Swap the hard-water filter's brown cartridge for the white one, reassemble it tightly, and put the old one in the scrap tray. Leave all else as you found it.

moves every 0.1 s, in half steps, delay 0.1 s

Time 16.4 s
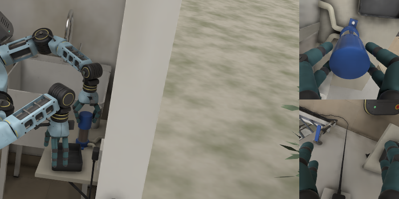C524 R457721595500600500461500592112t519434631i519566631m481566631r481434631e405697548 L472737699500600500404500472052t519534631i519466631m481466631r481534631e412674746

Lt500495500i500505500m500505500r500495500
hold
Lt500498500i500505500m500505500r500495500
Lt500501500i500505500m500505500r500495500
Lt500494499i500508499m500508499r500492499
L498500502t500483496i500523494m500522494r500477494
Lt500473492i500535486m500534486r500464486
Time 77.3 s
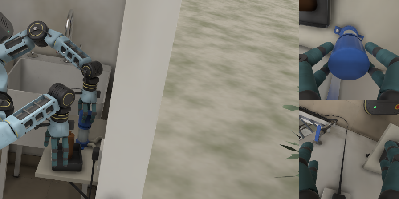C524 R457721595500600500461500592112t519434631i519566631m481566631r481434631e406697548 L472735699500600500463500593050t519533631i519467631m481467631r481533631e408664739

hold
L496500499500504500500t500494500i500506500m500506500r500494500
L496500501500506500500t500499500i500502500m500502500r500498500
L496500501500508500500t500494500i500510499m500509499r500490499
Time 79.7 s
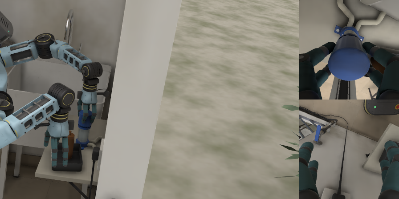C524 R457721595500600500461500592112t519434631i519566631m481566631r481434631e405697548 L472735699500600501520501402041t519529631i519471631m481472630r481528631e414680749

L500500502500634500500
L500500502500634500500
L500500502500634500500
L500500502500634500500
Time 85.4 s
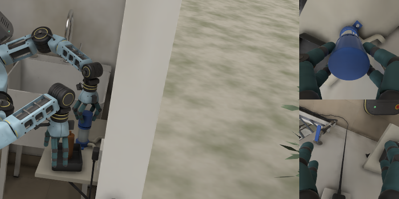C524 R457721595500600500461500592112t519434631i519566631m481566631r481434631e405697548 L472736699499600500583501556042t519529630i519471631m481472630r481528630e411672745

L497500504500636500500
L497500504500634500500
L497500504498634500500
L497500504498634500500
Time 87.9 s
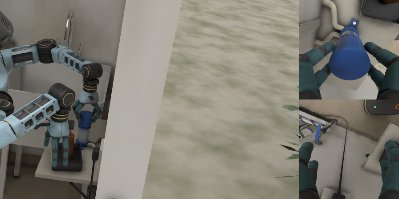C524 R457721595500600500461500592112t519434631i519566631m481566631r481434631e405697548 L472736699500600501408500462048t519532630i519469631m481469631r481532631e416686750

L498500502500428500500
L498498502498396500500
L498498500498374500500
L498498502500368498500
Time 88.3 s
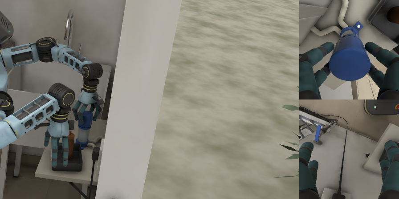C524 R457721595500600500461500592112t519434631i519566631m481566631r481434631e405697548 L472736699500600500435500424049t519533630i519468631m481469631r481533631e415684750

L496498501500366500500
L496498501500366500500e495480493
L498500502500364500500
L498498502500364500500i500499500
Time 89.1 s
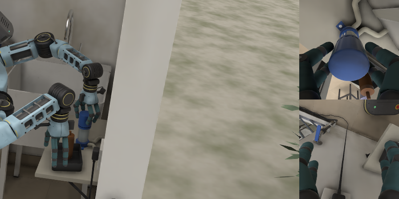C524 R457721595500600500461500592112t519434631i519566631m481566631r481434631e405697548 L472736699499600500581501442049t519533630i519467631m481468631r481533631e414679748

L496500499500366500500
L496498499500366500500
L498498502500364500500
L498498502500364500500m500499500
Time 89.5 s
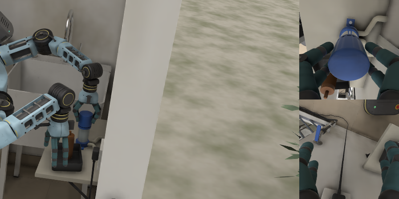C524 R457721595500600500461500592112t519434631i519566631m481566631r481434631e405697548 L472736699500600500598501520050t519533630i519467631m481468631r481533631e412674747

L498498502500366500500m500499500
L498498502500366500500
L498498502500366500500e492474478
L498498502500366500500
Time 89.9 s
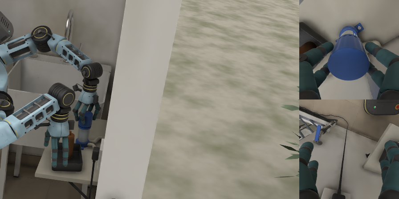C524 R457721595500600500461500592112t519434631i519566631m481566631r481434631e405697548 L472736699500600499551501586050t519533630i519467631m481467631r481533631e411671745

L498498500500366500500
L498498502500372500500
L498500502500412500500r500501500
L498500502500456500500
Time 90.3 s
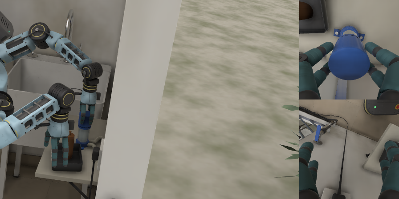C524 R457721595500600500461500592112t519434631i519566631m481566631r481434631e405697548 L472736699500600500469500595050t519533630i519467631m481467631r481533631e409665740

hold
hold
L496498501
Lt499495500i500506500m500506500r500494500
Lt499489500i500512500m500512500r500488500
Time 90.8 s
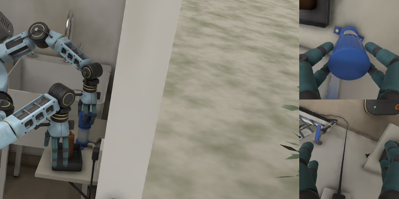C524 R457721595500600500461500592112t519434631i519566631m481566631r481434631e405697548 L472736699500600500463500593048t519532630i519468631m481468631r481533631e409665740

L498498502500504498500t500488500i500512500
L498500502500508498500t500497500i500506499m500505499r500495499
L498500502500512500500t500489497i500521494m500520495r500482495
L498500502500522500500t500480493i500534487m500533488r500469488
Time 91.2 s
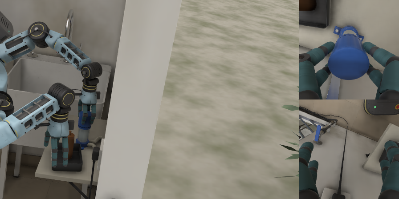C524 R457721595500600500461500592112t519434631i519566631m481566631r481434631e405697548 L472736699501600500466500594044t519529631i519470632m481470631r481529631e409665740

L498500502500540500500t500477492i500536485m500535485r500466486
L498500502500574500500
L498500502500608500500
L498500502500630500500
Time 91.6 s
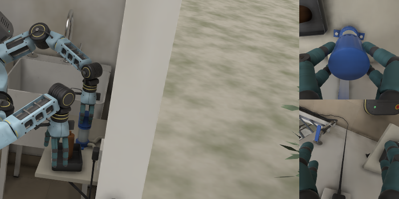C524 R457721595500600500461500592112t519434631i519566631m481566631r481434631e405697548 L472736699500600500497500600040t520528630i519471631m481472631r481528631e409666741

L498500502500638500500
L498500502500640500500
L498500502500640500500e508522512
L498500502500642500500
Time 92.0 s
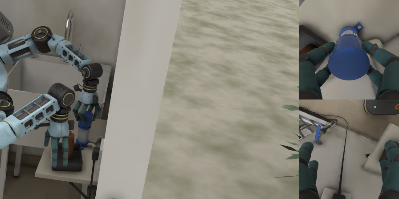C524 R457721595500600500461500592112t519434631i519566631m481566631r481434631e405697548 L472737699500600500572500569040t520528630i519471631m481472631r481528631e411671745

L498500502500642500500
L497500504500640500500
L497500504500640500500
L497500504500640500500
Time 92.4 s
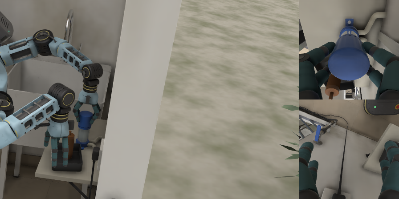C524 R457721595500600500461500592112t519434631i519566631m481566631r481434631e405697548 L472737699499600500598501479040t520528630i519471631m481472631r481528631e413677748

L497500504500642500500
L497500504500640500500
L499500504500640500500e504514503
L500500502500640500500
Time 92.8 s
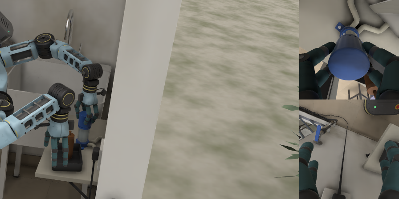C524 R457721595500600500461500592112t519434631i519566631m481566631r481434631e405697548 L472737699499600500557501418040t520528630i519471631m481472631r481528631e414680749

L500500502500642500500
L500500502500642500500
L500500502500640500500
L500500502498640500500
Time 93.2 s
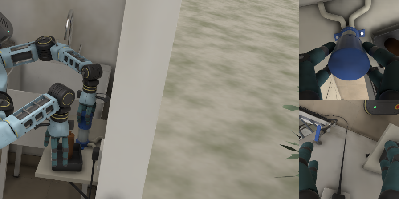C524 R457721595500600500461500592112t519434631i519566631m481566631r481434631e406697548 L472737699500600501463501407040t520528630i519471631m481472631r481528631e415683750

L500500502500638500500
L500500502500620500500
L500500502500598500500
L500498502500574500500
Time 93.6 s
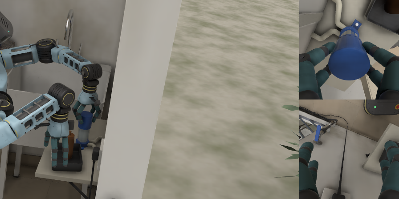C524 R457721595500600500461500592112t519434631i519566631m481566631r481434631e406697548 L472737699500600501413500451040t520528630i519471631m481473631r481528631e415686750

L498498500500556500500
L498498500500534500500
L498498500
L498498500500510498500t497479493i501535485m501531487r501466486
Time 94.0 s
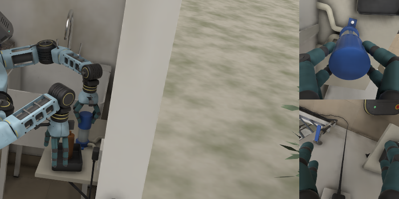C524 R457721595500600500461500592112t519434631i519566631m481566631r481434631e406697548 L472737699500600501402500478040t521528630i519471631m481474630r481528631e416687751

hold
Li501535485m501531487r501466486
Lt498484495i501527490m501524491r501473491
L498498500500506500500t499494499i500510498m500508498r500491498
Lt500501500i500499500m500499500r500501500
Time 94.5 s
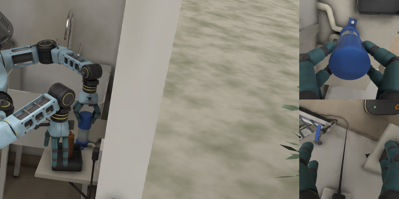C524 R457721595500600500461500592112t519434631i519566631m481566631r481434631e405697548 L472737699500600501403500478041t522528630i519471631m481474630r481529631e416687751

L498498500500504500500t500503500i500497500m500497500r500503500
L496498499500502498500t500505500i500495500m500495500r500504500e498490498
L496500499500498498500t499517500i500483500m500481500r500516500
L496496499t499528499i500478500m500470499r500526499
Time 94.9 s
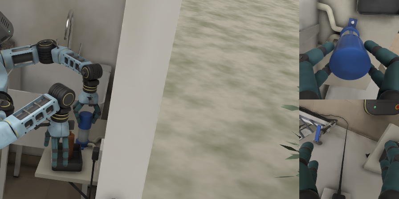C524 R457721595500600500461500592112t519434631i519566631m481566631r481434631e405697548 L472737699500600501402500478049t522532630i519467631m481469631r481533631e416687751

L496482501t497519500m500477500r500519500
L498464502500502500500t498508500m500489499
L496440501500504500500m500499500r500502500
L494420501t499499501i500499500
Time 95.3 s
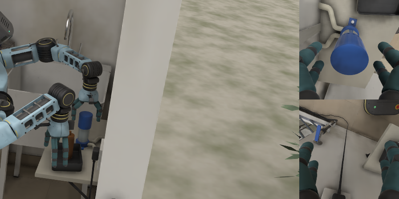C524 R457721595500600500461500592112t519434631i519566631m481566631r481434631e405697548 L472732699500600501402501478090t519554631i519447631m481446631r481554631e415684750

L482408511500498500500
L470408521500490500500
L452412536500478500500
L440416545500468500500
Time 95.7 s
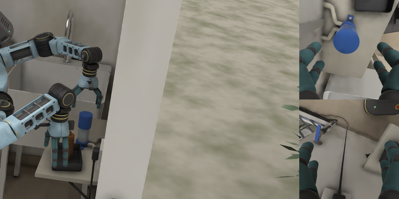C524 R457721595500600500461500592112t519434631i519566631m481566631r481434631e405697548 L468716702501600501404501473090t519553631i519447631m481447631r481554631e411677752

L436422549500462502500
L438430545500464502500e452458538
L452446536500472502500e455456524
L464462526500480502500
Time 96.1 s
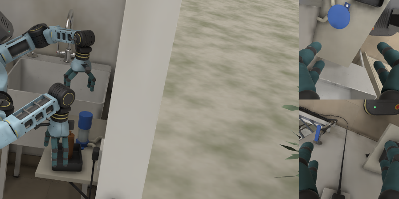C524 R457721595500600500461500592112t519434631i519566631m481566631r481434631e405697548 L458703710501600500411501454090t519553631i519447631m481447631r481554631e403670759

L479478514500488502500
hold
hold
hold
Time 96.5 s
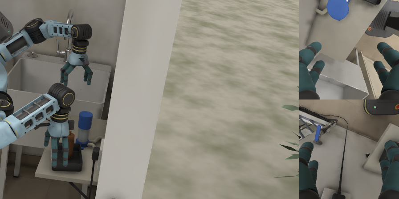C524 R457721595500600500461500592112t519434631i519566631m481566631r481434631e405697548 L456701711500600500414500449090t519553631i519447631m481447631r481553631e401668760

hold
hold
hold
hold
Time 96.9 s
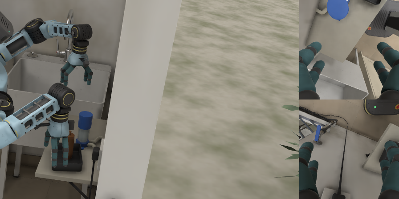C524 R457721595500600500461500592112t519434631i519566631m481566631r481434631e405697548 L455701711500600500414500449090t519553631i519447631m481447631r481554631e401668760

L496500501
hold
hold
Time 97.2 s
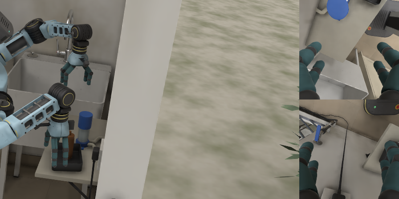C524 R457721595500600500461500592112t519434631i519566631m481566631r481434631e405697548 L455701711500600500414500449090t519553631i519447631m481447631r481554631e401668760

hold
L498500502
done
